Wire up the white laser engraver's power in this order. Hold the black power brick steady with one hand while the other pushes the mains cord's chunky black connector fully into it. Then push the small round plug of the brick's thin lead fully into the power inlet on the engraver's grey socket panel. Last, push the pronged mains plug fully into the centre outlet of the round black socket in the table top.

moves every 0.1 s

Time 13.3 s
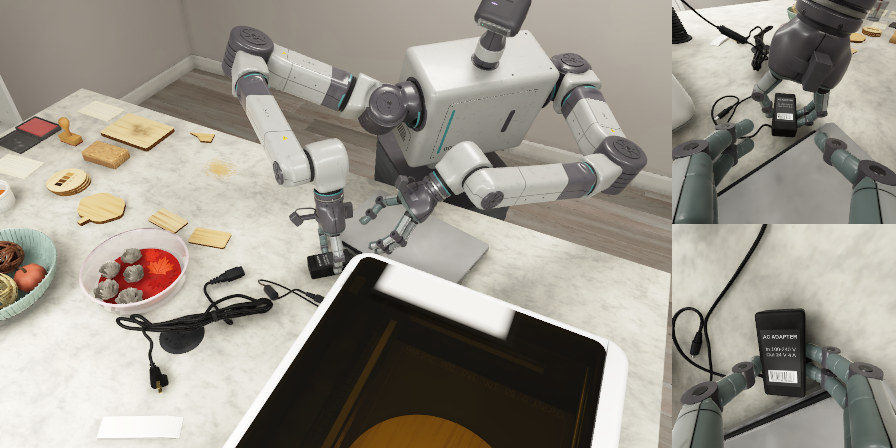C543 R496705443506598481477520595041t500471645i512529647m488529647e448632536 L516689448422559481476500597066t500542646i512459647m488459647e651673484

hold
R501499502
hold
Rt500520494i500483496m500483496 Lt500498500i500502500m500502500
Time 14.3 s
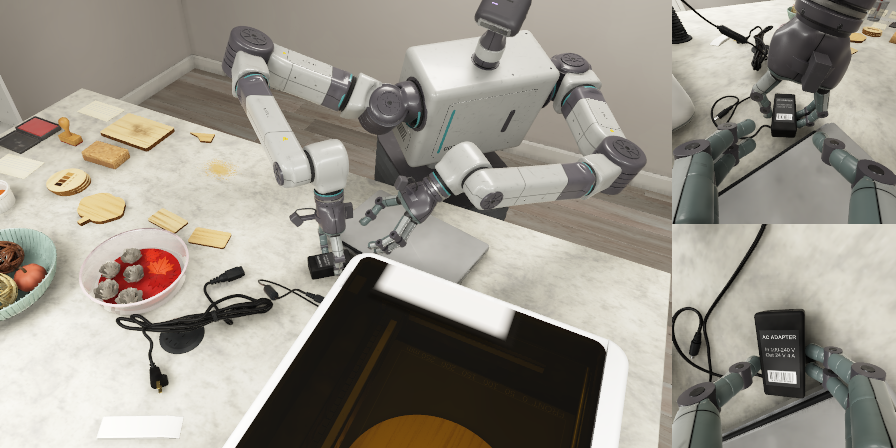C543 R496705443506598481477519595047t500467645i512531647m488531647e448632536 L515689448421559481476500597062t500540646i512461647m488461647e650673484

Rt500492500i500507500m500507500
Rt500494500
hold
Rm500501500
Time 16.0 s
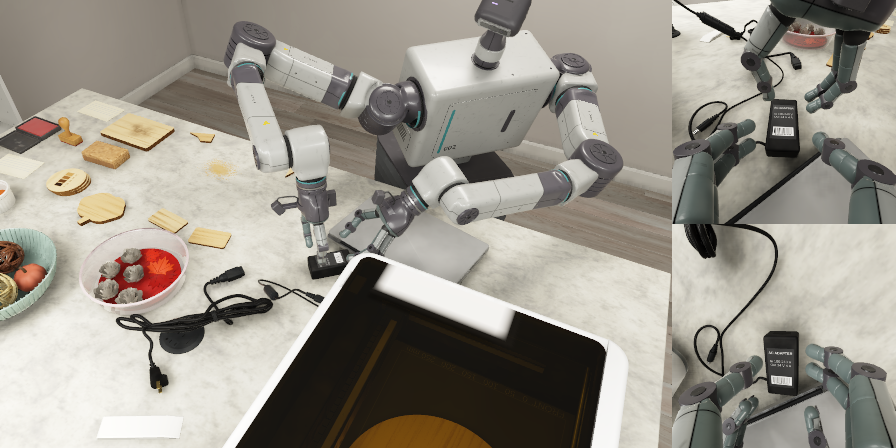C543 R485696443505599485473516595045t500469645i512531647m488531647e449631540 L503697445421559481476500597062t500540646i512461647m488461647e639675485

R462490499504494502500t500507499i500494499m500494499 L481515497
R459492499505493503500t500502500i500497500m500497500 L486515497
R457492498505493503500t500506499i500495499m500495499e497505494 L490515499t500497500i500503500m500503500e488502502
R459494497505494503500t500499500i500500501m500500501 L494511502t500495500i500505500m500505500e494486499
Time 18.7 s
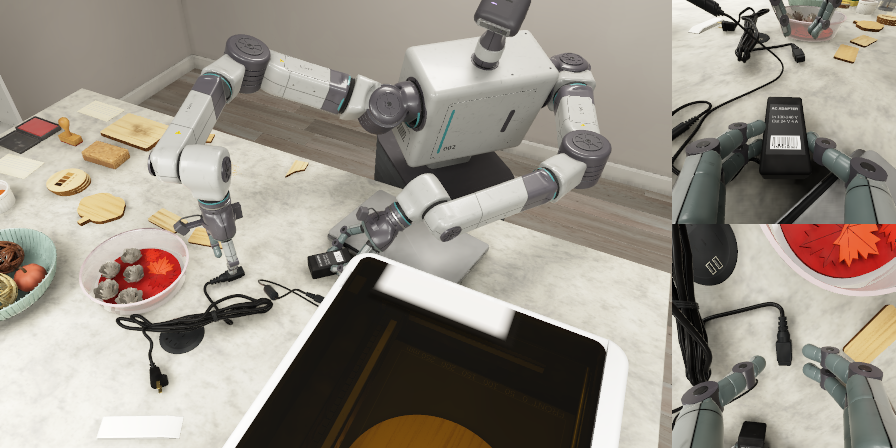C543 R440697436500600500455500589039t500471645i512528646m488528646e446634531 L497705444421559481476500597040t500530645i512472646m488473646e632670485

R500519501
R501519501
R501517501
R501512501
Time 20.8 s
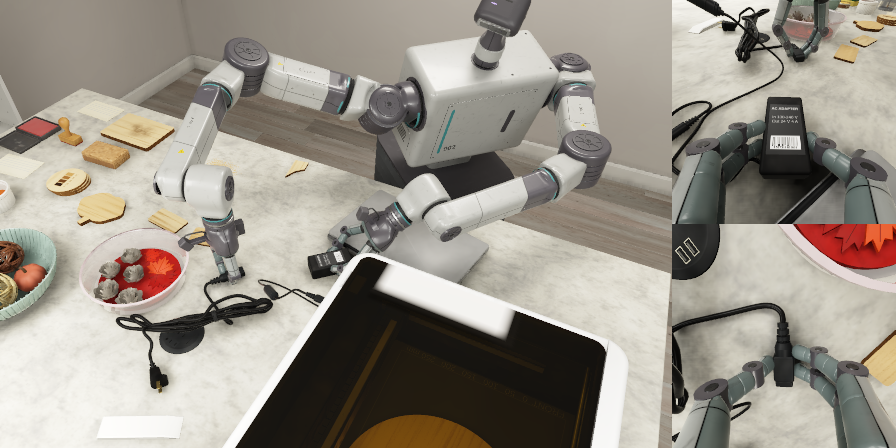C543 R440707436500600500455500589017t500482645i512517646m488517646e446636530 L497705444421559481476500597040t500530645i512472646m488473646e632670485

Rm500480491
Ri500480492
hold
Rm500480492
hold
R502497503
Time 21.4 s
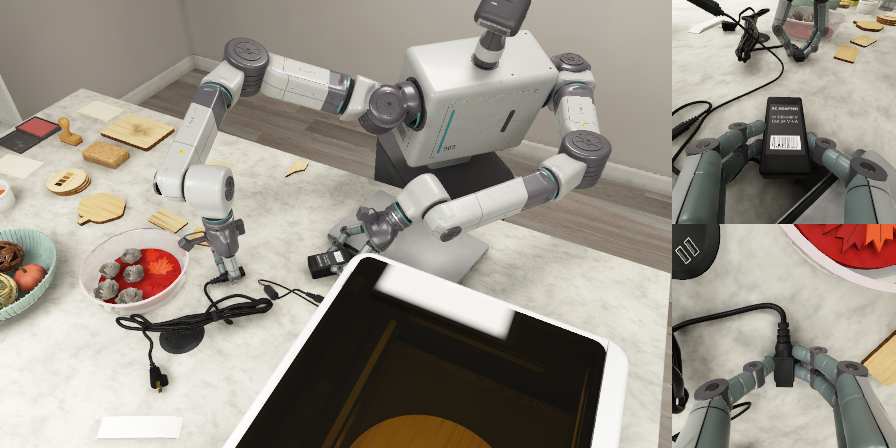C543 R440707436500600500455500589017t500483644i512516646m488516646e446636530 L497705444421559481476500597040t500530645i512472646m488473646e632670485

R505495504
R511492505500501501500
R518489507
R525489509500502500500e500499504
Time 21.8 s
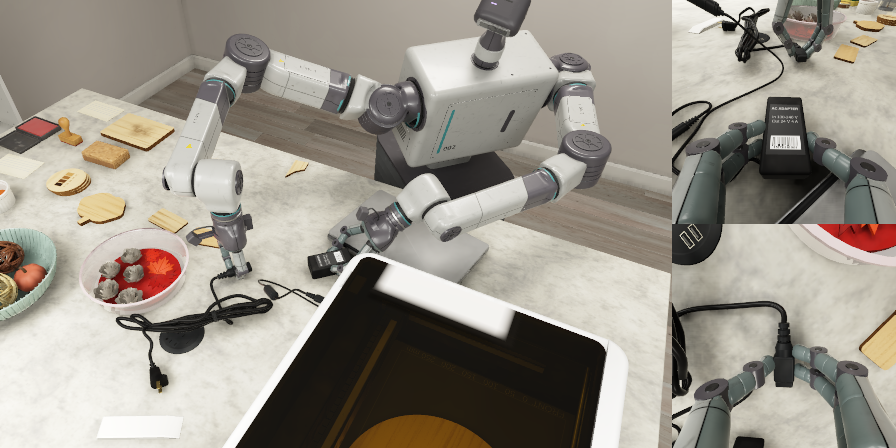C543 R445704438499600500456500590017t500483644i512516646m488516646e446634532 L497705444421559481476500597040t500530645i512472646m488473646e632670485

R530491510500503499500
R533494509499505500500
R535497508499505500500
R535499505500506500500
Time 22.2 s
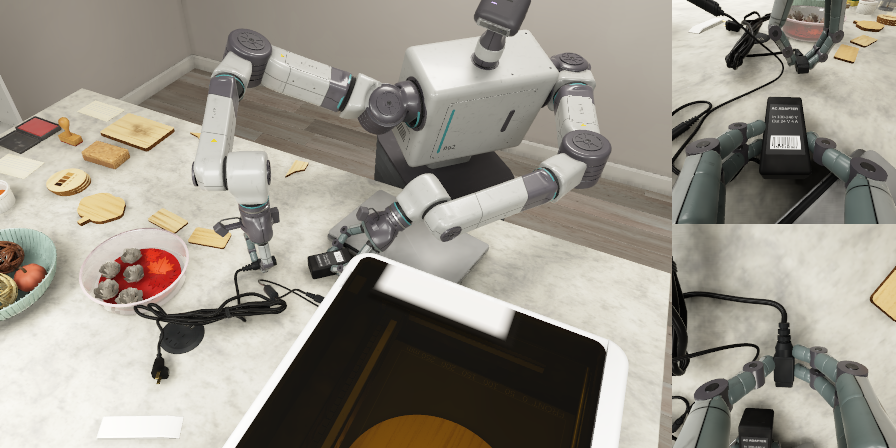C543 R459703441499600499462500592016t500483644i512516646m488516646e447633535 L497705444421559481476500597040t500530645i512472646m488473646e632670485

R530501501500506499500
R525503497500506499500
R521504493499506499500
R516503492499505500500
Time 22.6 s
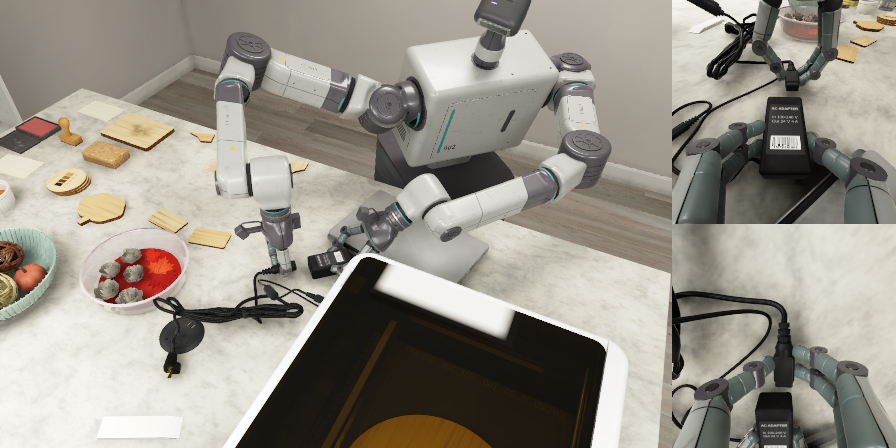C543 R469705438500600499470501595016t500483644i512516646m488516646e447633531 L497705444421559481476500597040t500530645i512472646m488473646e632670485

R511502495
R507500498500502500500
R503499500
hold
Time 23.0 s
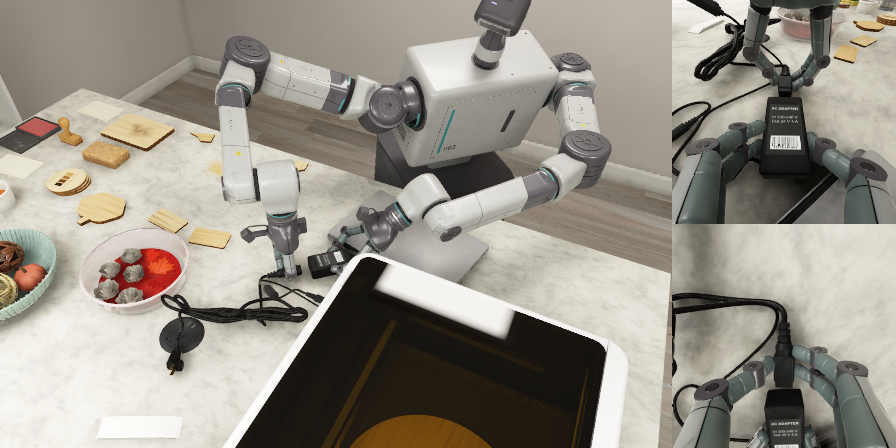C543 R471706437500600499473501596016t500483644i512516646m488516646e447634528 L497705444422559481476500597040t500530645i512472646m488473646e632670485

hold
hold
R503498501499499501500
R505498502499498501500
R508498502500497501500
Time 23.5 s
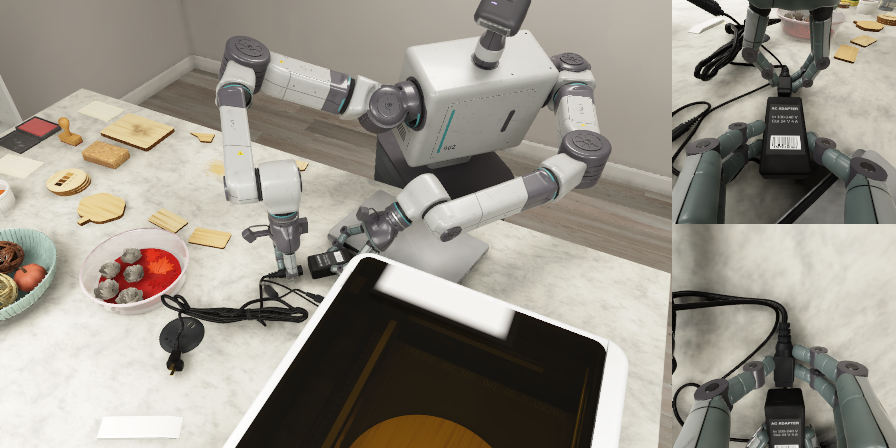C543 R472706437499600498471501596016t500483644i512516646m488516646e447634528 L497705444421559481476500597040t500530645i512472646m488473646e632670485

R511497503500496502500
R512498503500497502500
R512498504500497502500
R510498504
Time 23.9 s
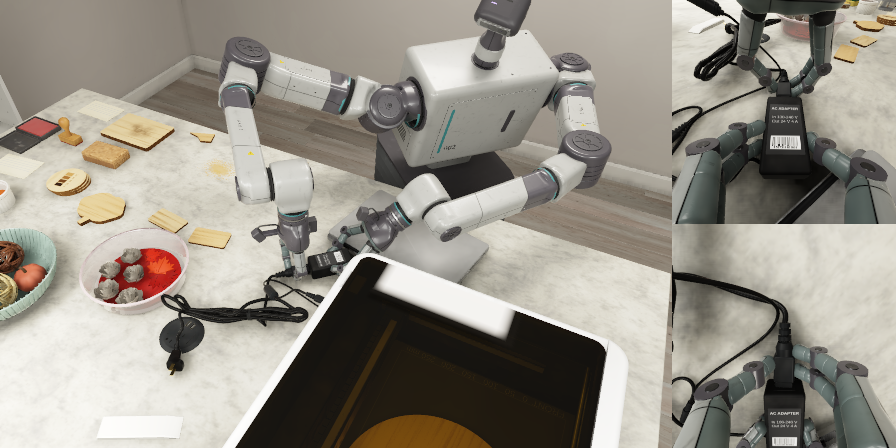C543 R476706437497600499467500595016t500483644i512516646m488516646e447634527 L497705444421559481476500597040t500530645i512472646m488473646e632670485

R509498504
R507498503
R507498503
R507498503
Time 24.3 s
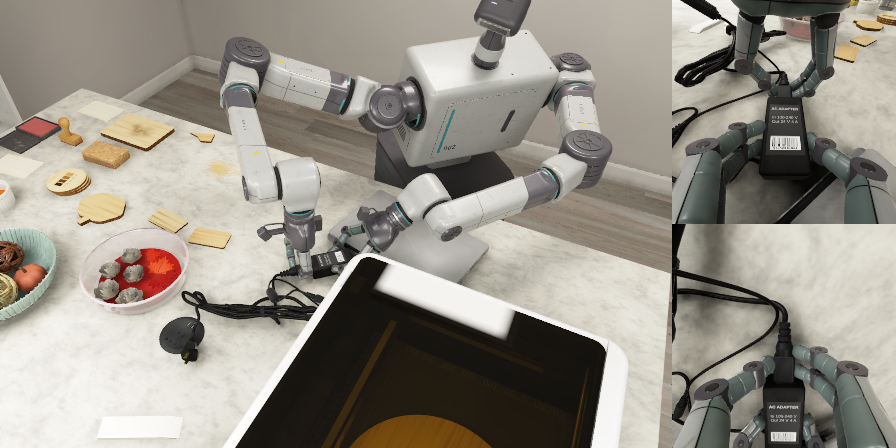C543 R478706438496600499467500594016t500483644i512517646m488516646e447634527 L498705444422559481476500597040t500530645i512472646m488473646e633669485

R506498502500500499500
R504498502i500479491
R502498502
R500498501
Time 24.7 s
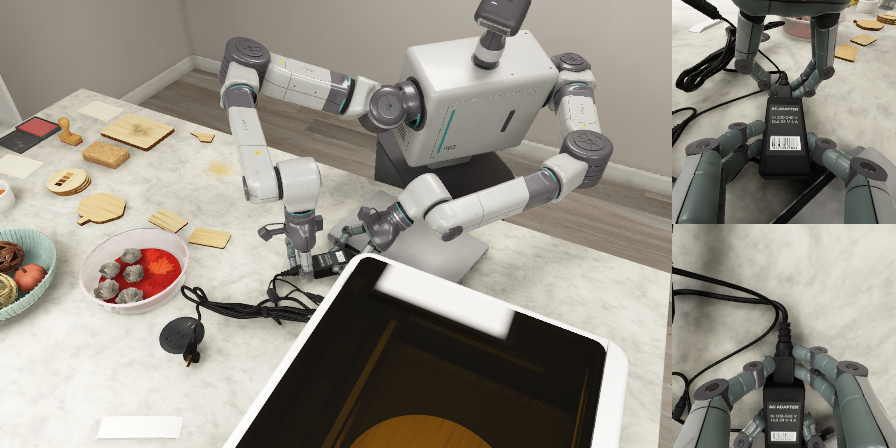C543 R478706438497600499467500594016t500483644i512517646m488516646e447634527 L498705444422559481476500597040t500530645i512472646m488473646e633669485

R498498500
R497498500
R497498500
hold
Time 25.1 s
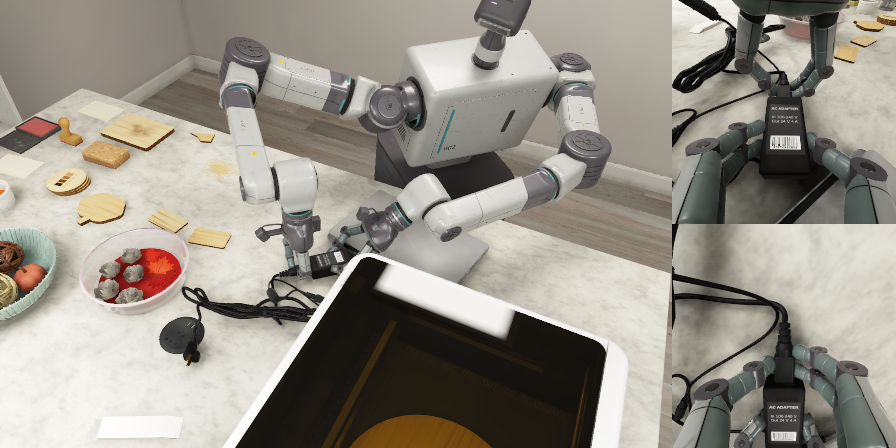C543 R477706438497600499467500594016t500483644i512516646m488516646e447634527 L497705444421559481476500597040t500530645i512472646m488473646e632670485

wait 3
Lt500475491i500518494m500519494
Lt500488497i500507498m500507498
Lt500504500i500494500m500494500
Lt500509500i500490500m500490500
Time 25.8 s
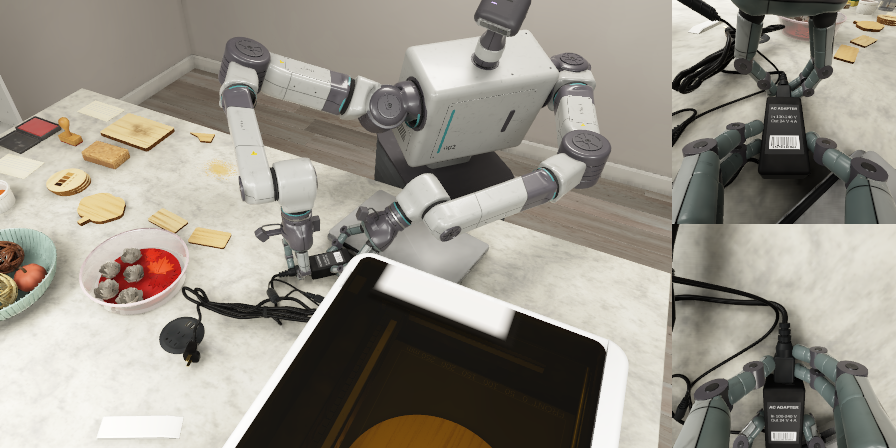C543 R477706438497600499467500594016t500483644i512516646m488516646e447634527 L497705444421559481476500597045t500531645i512469646m488469646e632670485

Lt500511500i500490500m500490500
Lt500507500i500494500m500491500
Li500498500m500493500
Lt500500501m500496500
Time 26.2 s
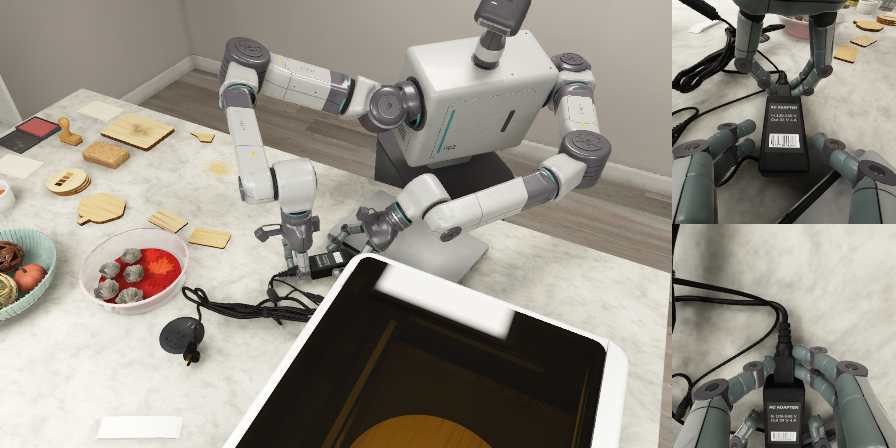C543 R477706438497600499467500594016t500483644i512516646m488516646e447634527 L497705444421559481476500597062t500540645i512462646m488459647e632670485

Lm500501500
Lt500499500m500503500
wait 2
Rt500522490m500480491
L502497502
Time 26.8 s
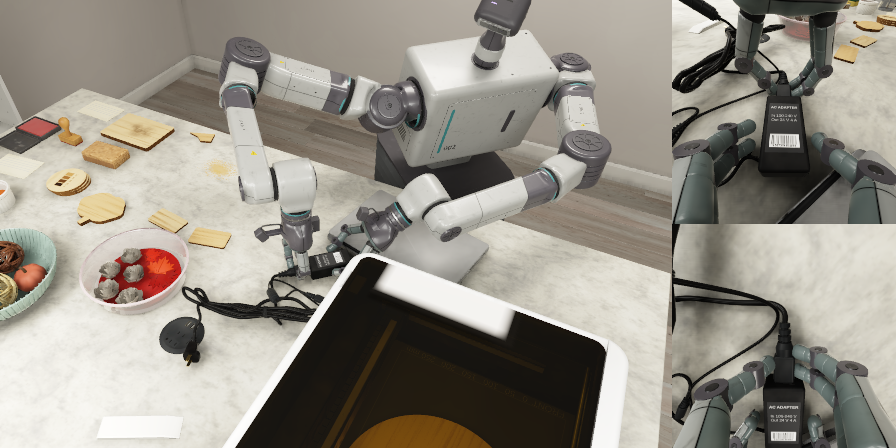C543 R477706438497600499467500594016t500483644i512516646m488516646e447634527 L497705444421559481476500597061t500539645i512462646m488461647e632670485

L505494502
L510489504m500502500
R499498502500499500500 L516484505
R497498502500497500500e499505497 L520479507
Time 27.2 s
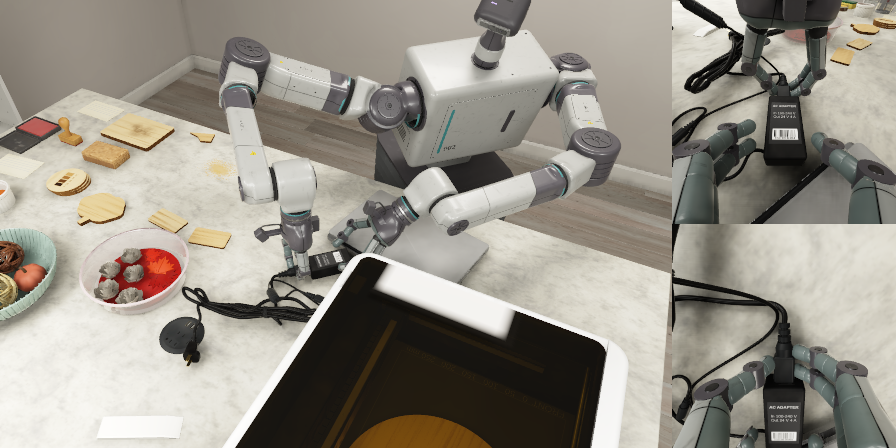C543 R476706438497600499466500594016t500483644i512516646m488516646e447634527 L501701445421559481476500597060t500539645i512462646m488462647e636667485

R494498502500494501500e498505500 L525476508
R491498503500490500500 L528474510
R487498504500489500500 L532473511m500499500
R485498504499490500500 L536471513
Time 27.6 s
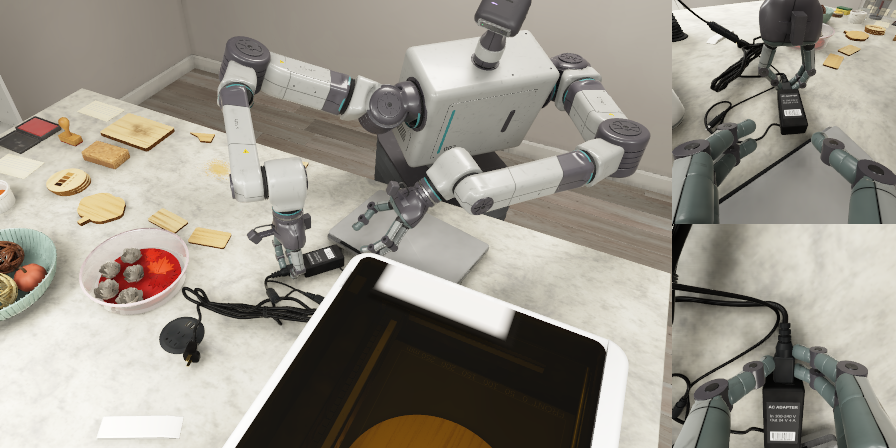C543 R472706438497600499454500589016t500483644i512516646m488516646e446634529 L513691448421559480476500597060t500539645i512462646m488462647e649661484

R482498503500492500500 L539470514500500500500
R480498503500494500500 L540469515
R479498501 L539471515
R479498500500500501500 L540469515
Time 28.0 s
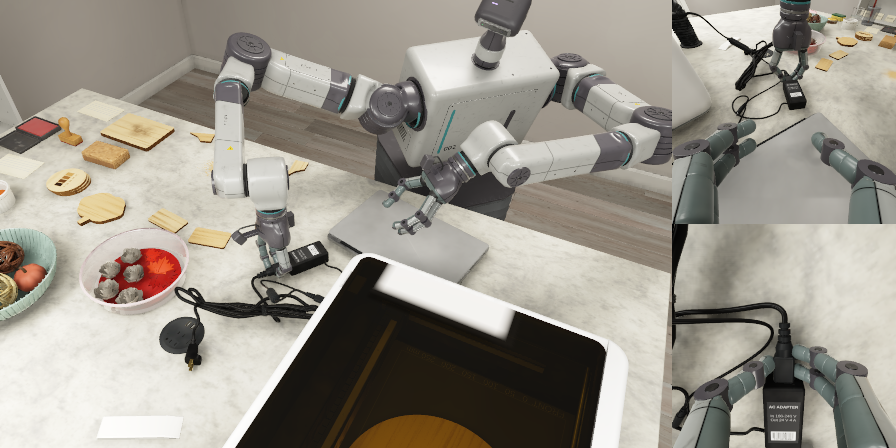C543 R464706439498600498448500586016t500483644i512516646m488516646e447634532 L530679453421558480476500597060t500539645i512462646m488462647e665654486

R480498499500503501500 L538472514
R482498498500505501500 L536472513
R486498498499505500500 L529478511e523494509
R491498498499504500500 L520484508e516495507
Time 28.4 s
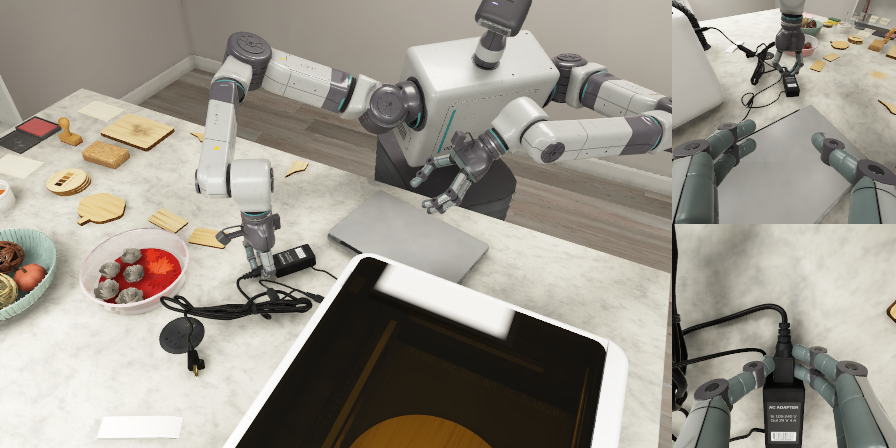C543 R457706438497600498453500588016t500483644i512516646m488516646e447634532 L542670457421558480476500597060t500539645i512462646m488462647e678651490

R494498500t500524488m500481492 L512490505
hold
L502498502
hold
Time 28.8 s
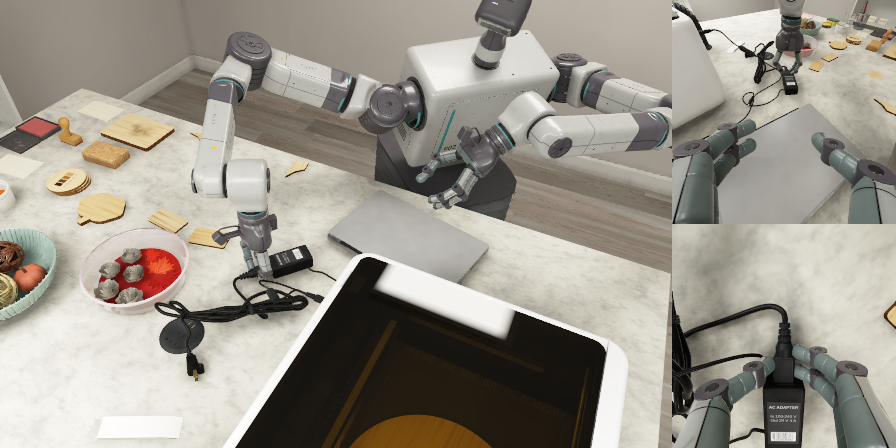C543 R456706438497600498455500589016t500483644i512516646m488516646e447634532 L545668458421559480476500597060t500539645i512462646m488462647e681650491

hold
hold
hold
hold
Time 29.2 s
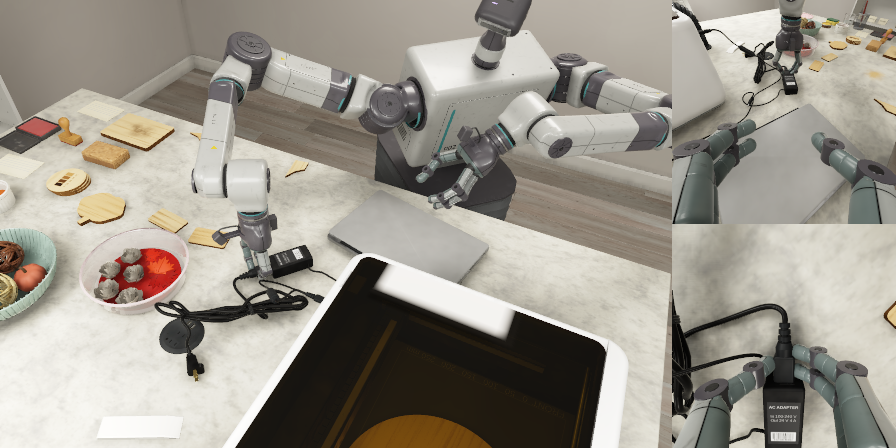C543 R456706438497600498455500589016t500483644i512516646m488516646e447634532 L545668458421559480476500597060t500539645i512462646m488462647e681650491

hold
hold
hold
hold
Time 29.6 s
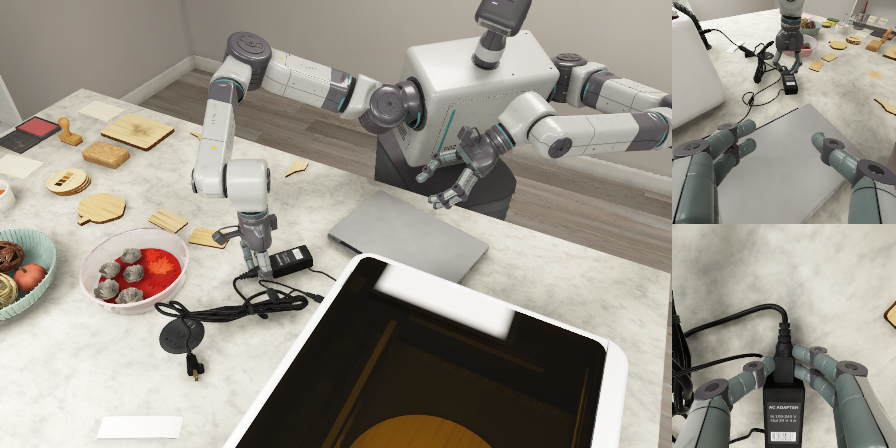C543 R456706438497600498455500589016t500483644i512516646m488516646e447634532 L545668458421559481476500597060t500539645i512462646m488462647e681650491

hold
hold
hold
hold
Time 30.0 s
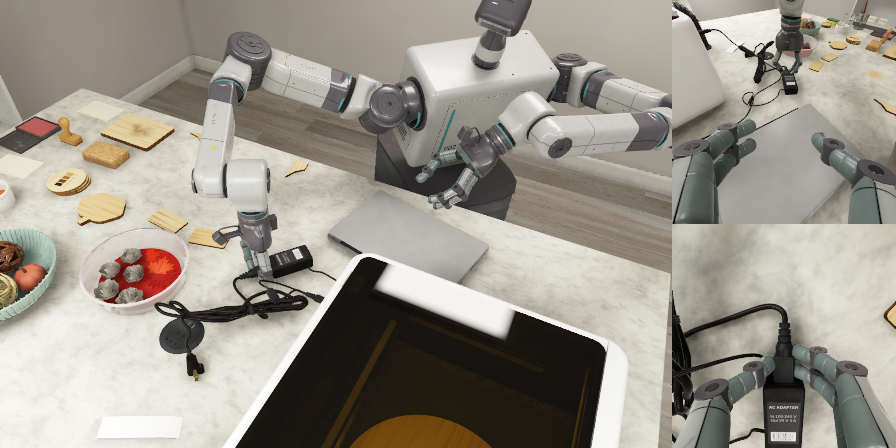C543 R456706438497600498455500589016t500483644i512516646m488516646e447634532 L545668458421559481476500597060t500539645i512462646m488462647e681650491

hold
hold
hold
hold
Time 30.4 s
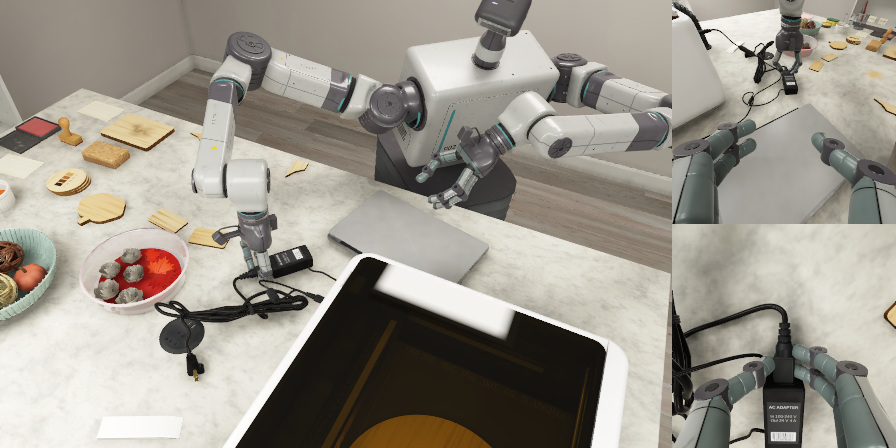C543 R456706438497600498455500589016t500483644i512516646m488516646e447634532 L545668458421559481476500597060t500539645i512462646m488462647e681650491

hold
hold
hold
hold
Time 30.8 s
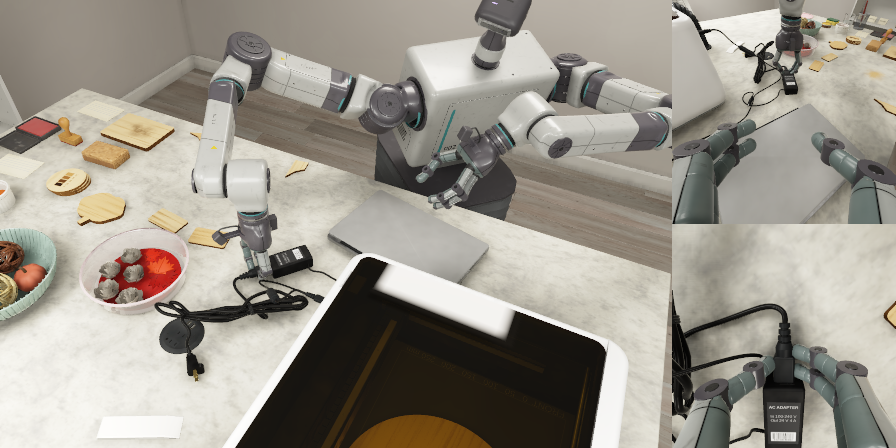C543 R456706438497600498455500589016t500483644i512516646m488516646e447634532 L545668458421559481476500597060t500539645i512462646m488462647e681650491

hold
hold
hold
hold
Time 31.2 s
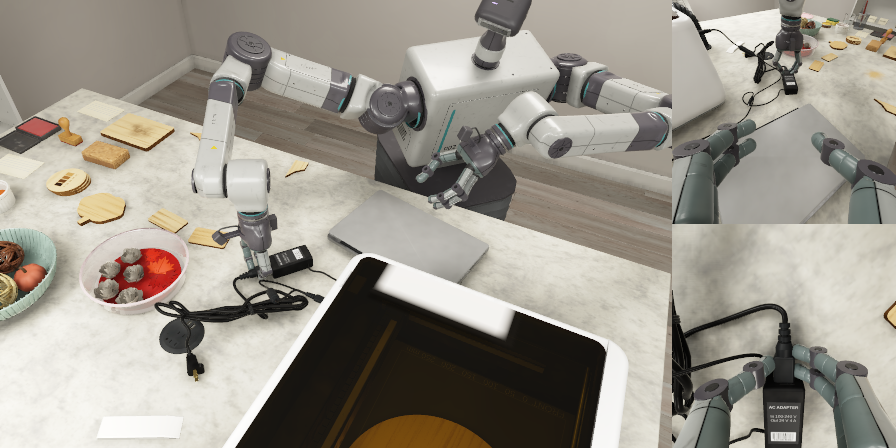C543 R456706438497600498455500589016t500483644i512516646m488516646e447634532 L545668458421559481476500597060t500539645i512462646m488462647e681650491

hold
hold
Rt500522490i500482492m500482493
Rt500511495i500491496m500492496
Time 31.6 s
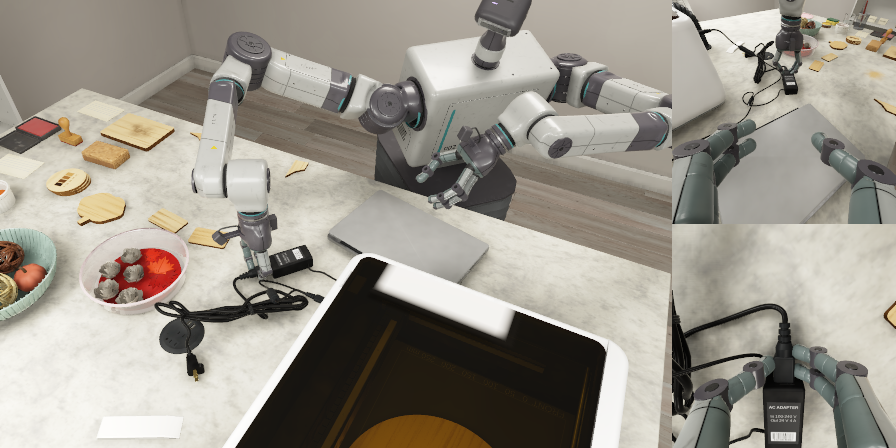C543 R456706438497600498455500589016t500483644i512516646m488516646e447634532 L545668458421559480476500597060t500539645i512462646m488462647e681650491

Rt500497500i500503499m500504500
Rt500491501i500508500m500508500
Rt500491502i500509501m500509501
Rt500492502i500507501m500506501
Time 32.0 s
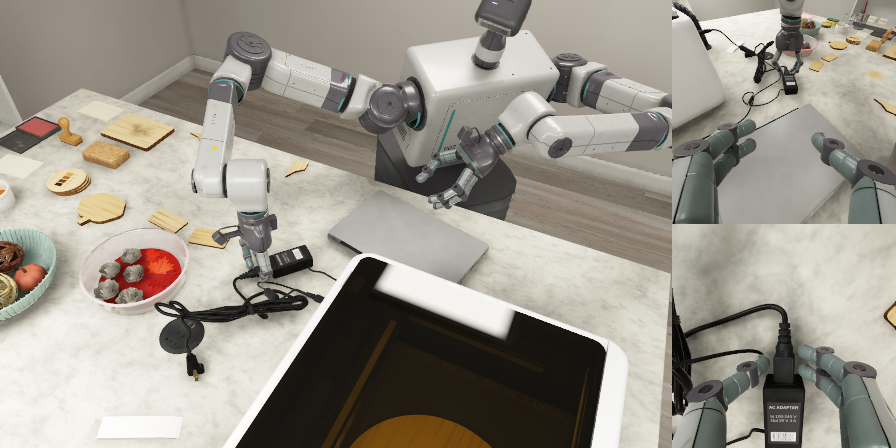C543 R456706438497600498455500589032t500475646i512524647m488524647e447634532 L545668458421559480476500597060t500539645i512462646m488462647e681650491

Rt500497500i500503500m500502500
Rt500500499
Rt500501500i500499500
R500498502t500501500
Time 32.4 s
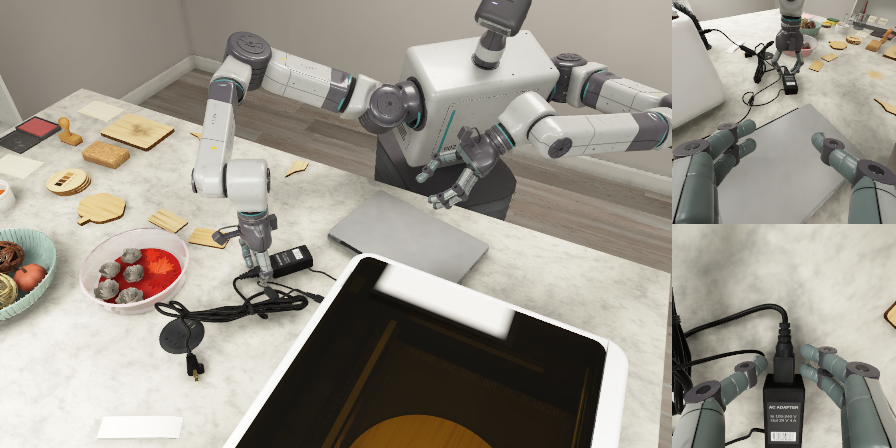C543 R456706438497600498455500589035t500473645i512526647m488525646e447634532 L545668458421559480476500597060t500539645i512462646m488462647e681650491

R500497503
R500495503
R502490503t500495500i500505500m500505500
R505482503500501500500t500489500i500511500m500511500
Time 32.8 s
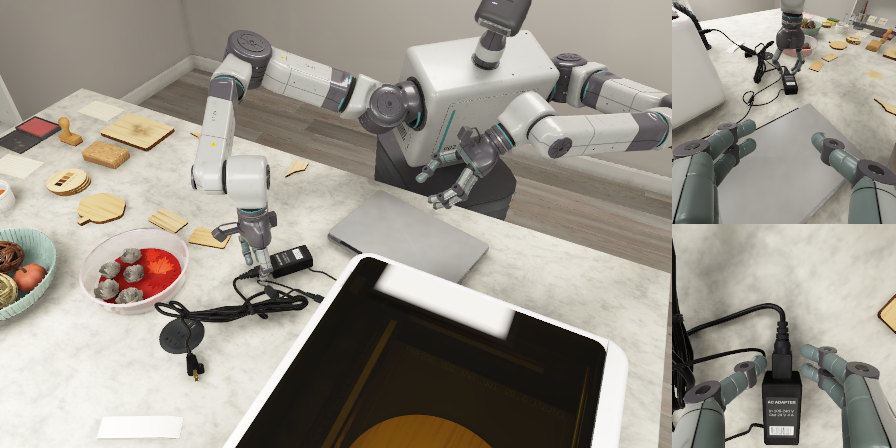C543 R456704438497600498455500589036t500473646i512526647m488526646e447633533 L545668458421559481476500597060t500539645i512462646m488462647e681650491

R511475503500503500500t500485500i500516500m500516500
R521472502500506500500t500483500i500518500m500518500
R531472500500508500500t500482500i500518500m500518500e500500489
R539475497500510500500t500482500i500518500m500518500
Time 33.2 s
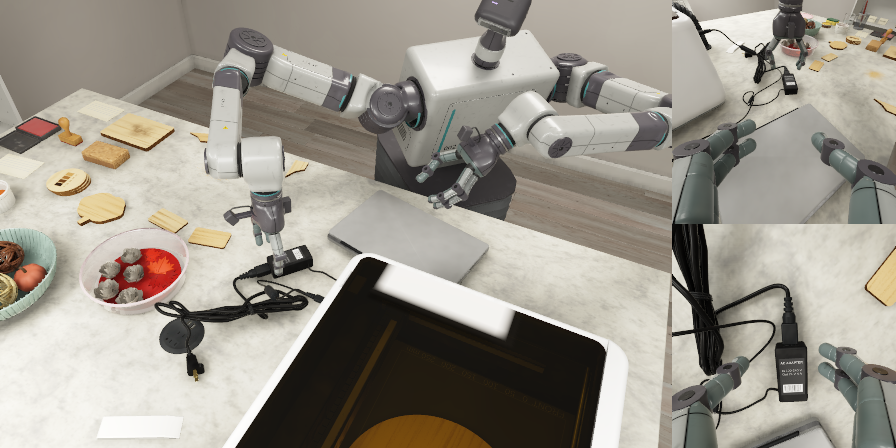C543 R465693438497600498463501593081t500450646i512549647m488549647e448631533 L545668458421559480476500597060t500539645i512462646m488462647e681650491

R538480496500511499500t500482500i500518500m500518500
R529486498500509499500t500482500i500517500m500516500
R519490499500506500500t500483499i500512500m500513500
Rt500490500i500511499m500510500
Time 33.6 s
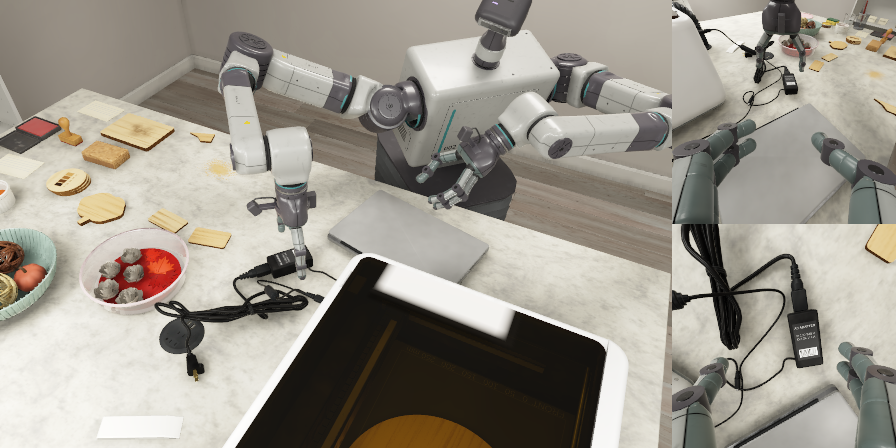C543 R476688436497600499474500596124t500427646i512569647m488569647e448631528 L545668458421559481476500597060t500539645i512462646m488462647e681650491

R503498502m500507500
Rt500499500
hold
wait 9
R502498501t500505500i500495500m500495500
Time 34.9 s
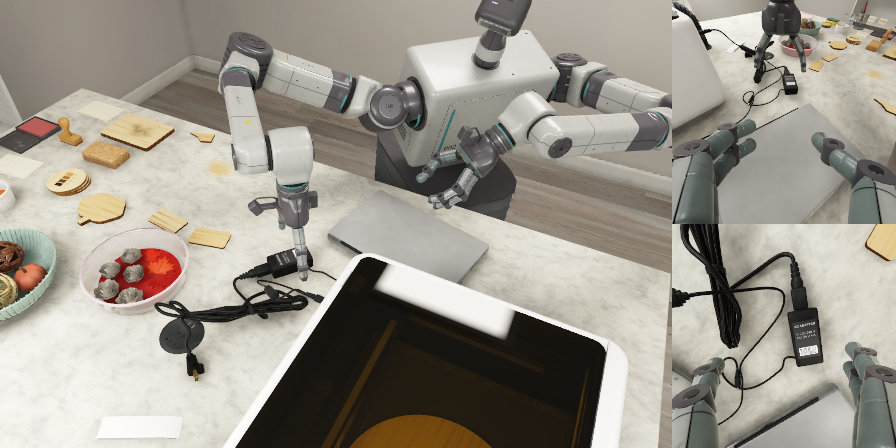C543 R476688436497600499474500596126t500425646i512574646m488574647e448631527 L545668458421559480476500597060t500539645i512462646m488462647e681650491

R503498500t500511500i500489500m500489500
R505499499500500499500t500511500i500488500m500489500
R507499499500501499500t500510499i500489499m500490499
R508500498501501499500t500507500i500489500m500490500
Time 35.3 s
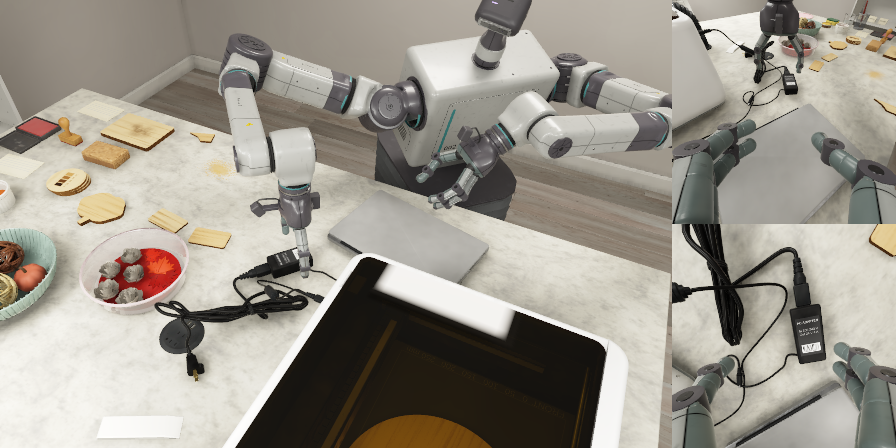C543 R478688436498600499474501597106t500438646i512560647m488561647e448631526 L545668458421559480476500597060t500539645i512462646m488462647e681650491

R509500498501501499500t500506500i500488500m500490500
R509500498501501499500t500505500i500487500m500489500
R509499498500501499500t500506499i500488496m500489499
R509499498500501499500t500507500i500488491m500489495
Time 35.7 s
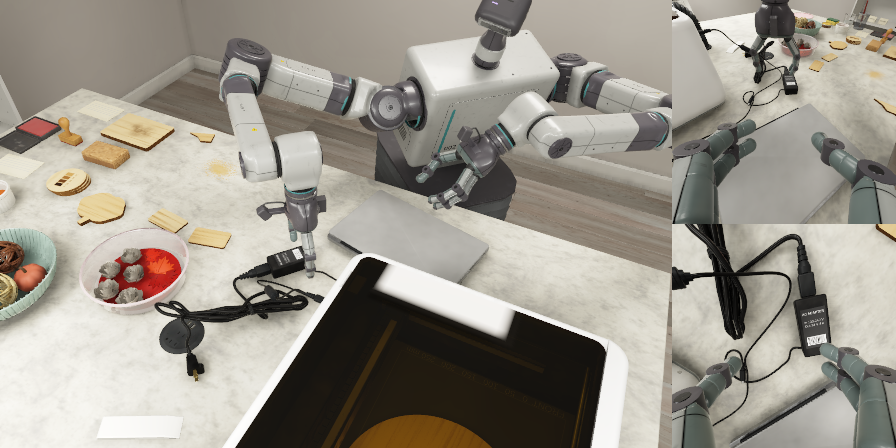C543 R481689434499600500475499597084t500445646i512545646m488548647e448633523 L545668458421559481476500597060t500539645i512462646m488462647e681650491

R509499498500502499500t500508500i500487485m500488489
R508500498501502499500t500509498i500489488m500487485
R508500498t500509494i500490493m500489489
R509500498501501499500t500509490i500490498m500490494
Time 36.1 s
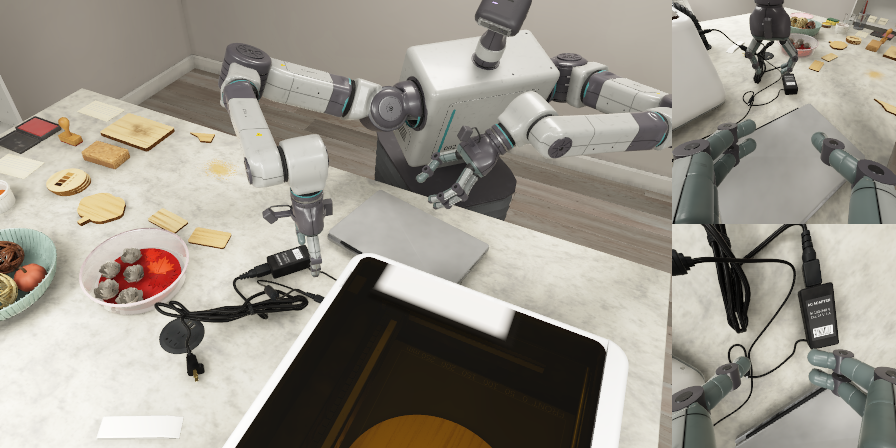C543 R484689433501600501478499597056t500456643i512529631m488531632e447634519 L545668458421559480476500597060t500539645i512462646m488462647e681650491

R509499498t500510487i500495499m500491498
R509499499501501499500t500511490i500495500m500494500
R509499499500501499500t500509494i500496500m500495500
R509500499500501499500t500507498
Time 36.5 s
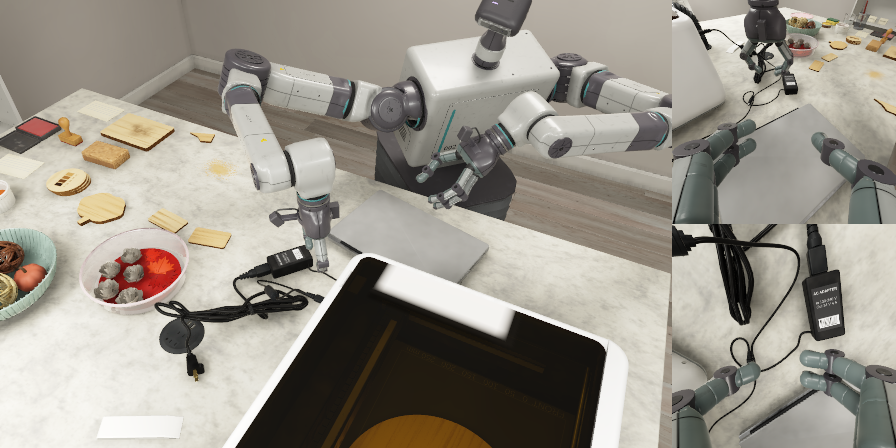C543 R488690431502600503479498598035t500470630i512522631m488522631e447635516 L545668458421559480476500597060t500539645i512462646m488462647e681650491

R509500498500501499500t500506500
R509500498501501499500t500506500m500499500
R509500497501501499500t500504500
R508501496501501499500t500505498i500497499m500497499
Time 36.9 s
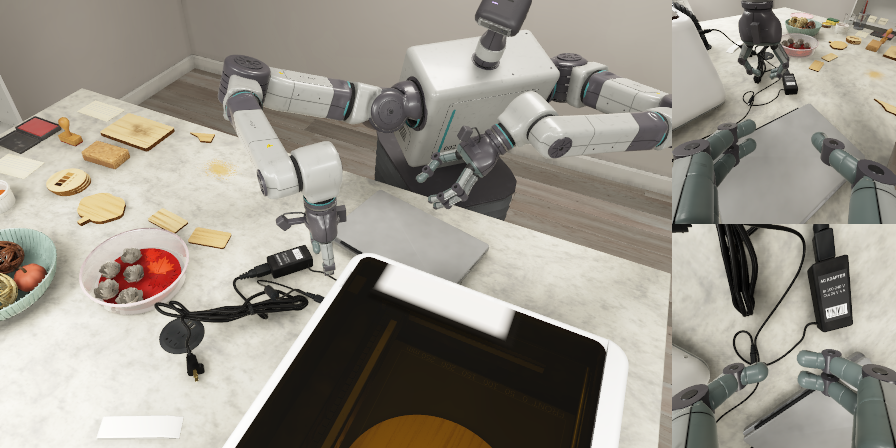C543 R491691430503600503480497598027t500477630i512520631m488521631e448637513 L545668458421559480476500597060t500539645i512462646m488462647e681650491

R508502495t500500499i500499500m500499500
R509503493500501499500t500503499i500497499m500497499
R509503491500501499500t500500501i500501500m500501500
R508504491e503508484
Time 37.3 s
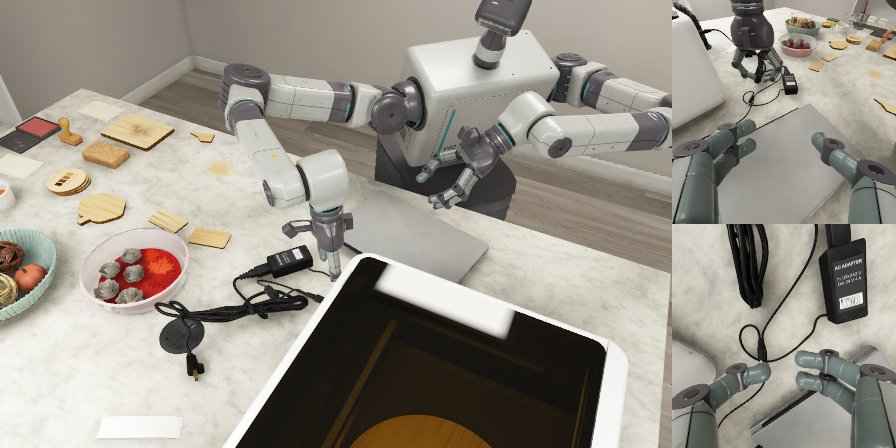C543 R495692426505600504482497598022t500479629i512518630m488519630e448640507 L545668458421559480476500597060t500539645i512462646m488462647e681649491

R509504491500501499500
R509504490
R509504490500501499500
R508506492
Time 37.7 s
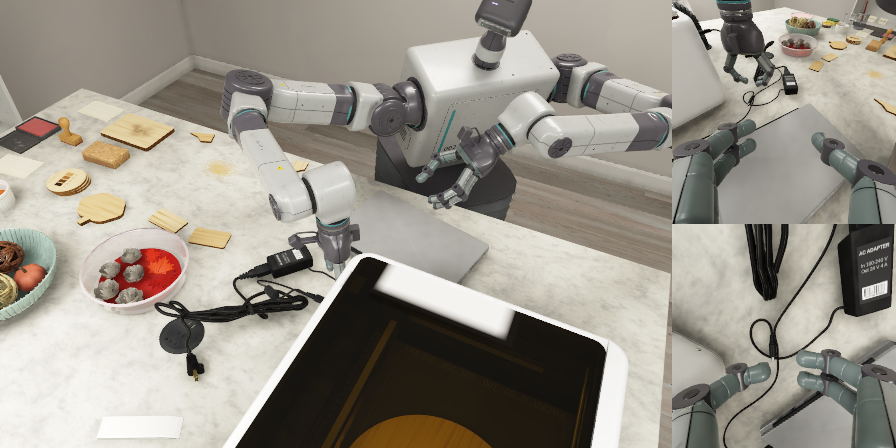C543 R498695421506600505483496598024t500479629i512520630m488520630e450640502 L545668458421559480476500597060t500539645i512462646m488462647e681650491

R507507493500501500500
R505507495
R503506498
R502503500
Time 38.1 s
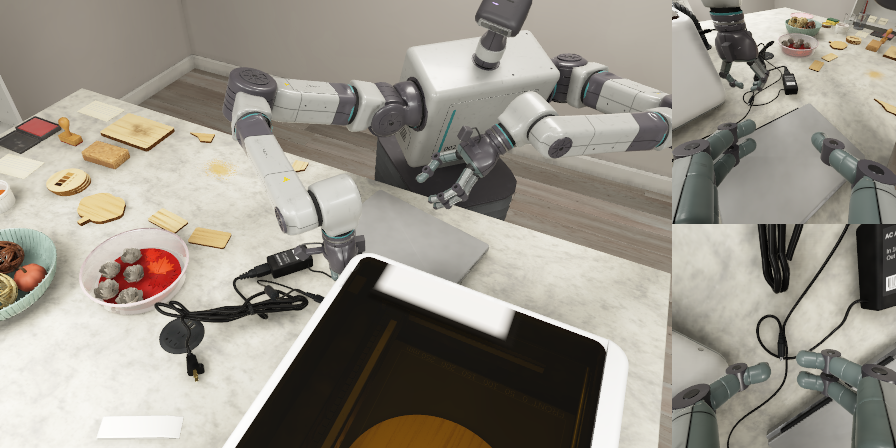C543 R500698419506600505484496599024t500479629i512520630m488520630e452638499 L545668458421559480476500597060t500539645i512462646m488462647e681650491

hold
hold
hold
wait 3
R499498503
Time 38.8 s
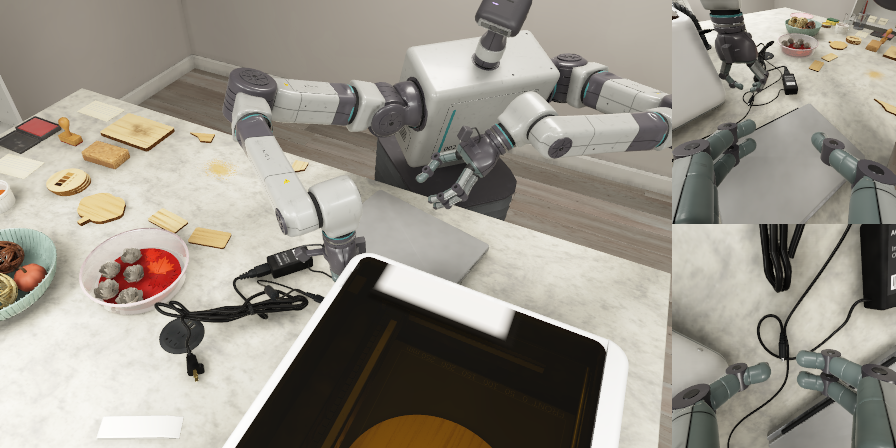C543 R500699418506600505484496599024t500479629i512520630m488520630e452638499 L545668458421559481476500597060t500539645i512462646m488462647e681650491

hold
R500498502
hold
R500499502
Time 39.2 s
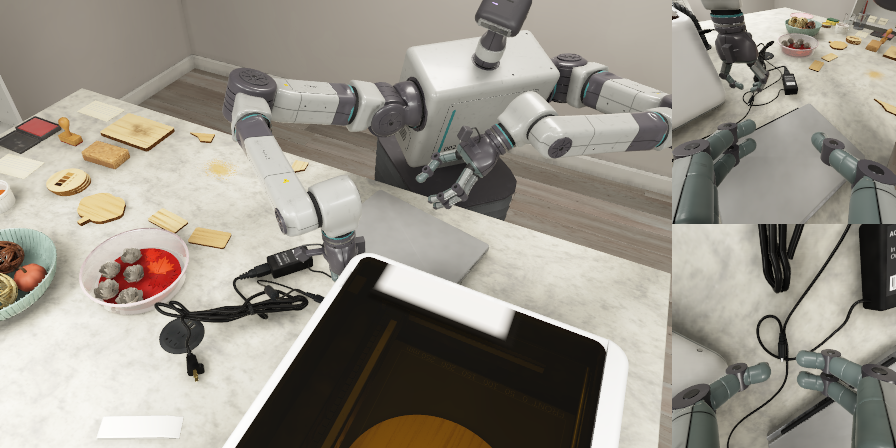C543 R500699418506600505484496599024t500479629i512520630m488520630e452638499 L545668458421559481476500597060t500539645i512462646m488462647e681650491

R500503502500501499500
R499509502
R498516501501502498500
R497520501501502498500
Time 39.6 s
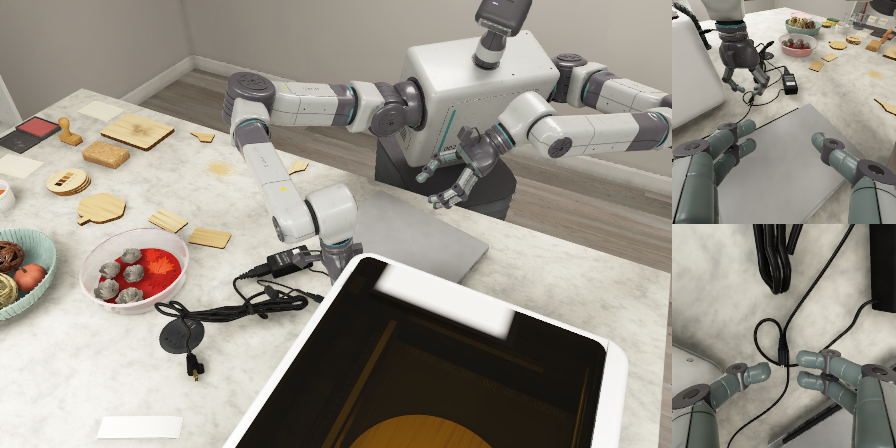C543 R499704418508599506486495599024t500479629i512520630m488520630e451640499 L545668458421559480476500597060t500539645i512462646m488462647e681650491

R498520501501502499500
R499517501
R500511502500501500500
R500506502
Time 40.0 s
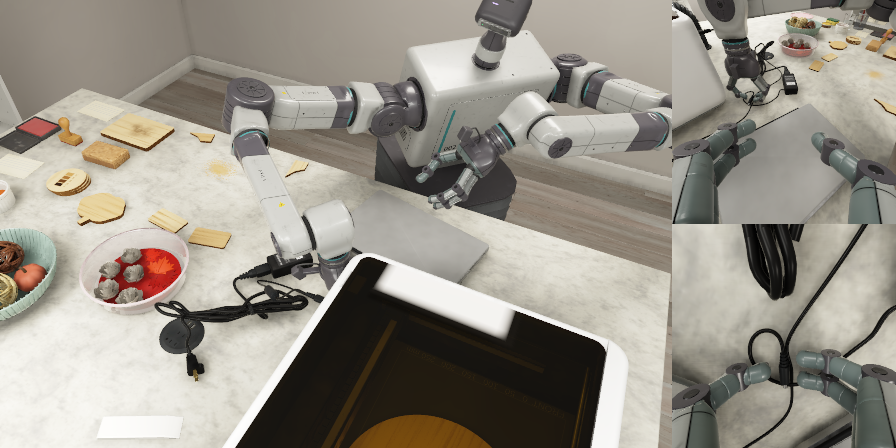C543 R499711418509599506487495599024t500479629i512520630m488520630e451643498 L545668458421559481476500597060t500539645i512462646m488462647e681650491

R500501502
hold
hold
hold
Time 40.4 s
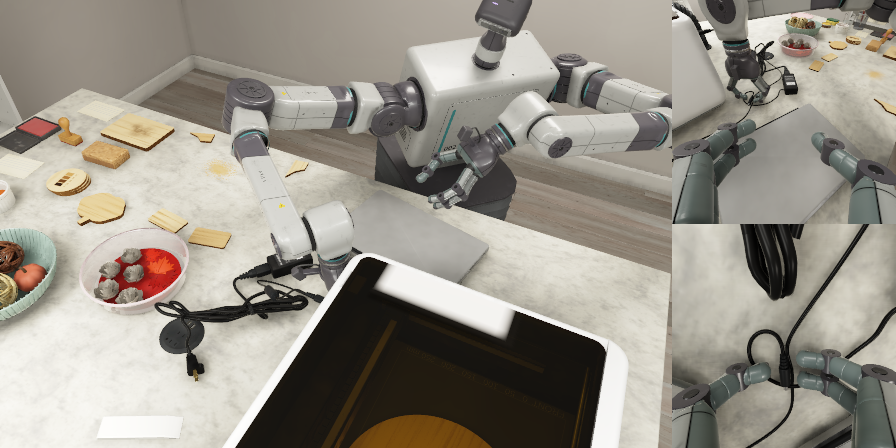C543 R499711418509599506487495599024t500479629i512520630m488520630e450643498 L545668458421559480476500597060t500539645i512462646m488462647e681650491

hold
hold
R500499502
Rt500503500i500498500m500498500
Rt500505500i500496500m500496500
